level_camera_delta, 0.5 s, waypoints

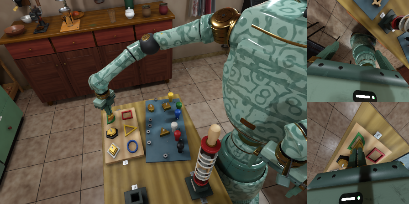R -281 731 675, 1 100 -1, 47 0 88, 5. L 325 590 242, -3 100 -2, -63 0 78, 110. Base. Camera 810, -4 70 71, 100 6 0

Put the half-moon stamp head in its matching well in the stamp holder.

R498508501500500500496 L500500500
